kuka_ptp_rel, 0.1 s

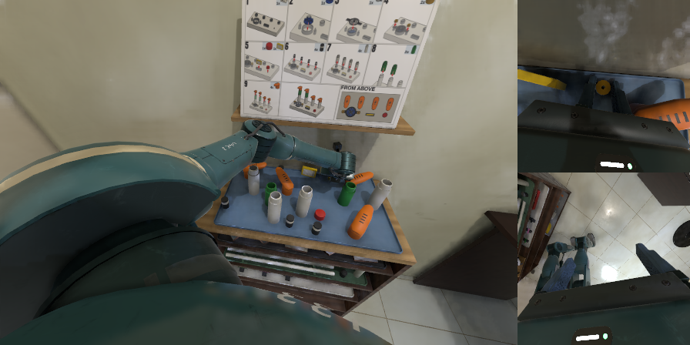R joints 90 92 -68 132 -75 106 -138, 282 -361 257, 0 0 -100, 0 -100 0, 110. L joints 76 28 -102 59 -134 56 85, 680 292 22, 54 33 -78, 52 -85 0, 27. Torso joints 415. Base. Head 49 41. Camera 84 64 531, 49 57 -66, 76 -65 0

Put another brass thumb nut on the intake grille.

L: GRIP(18.7)
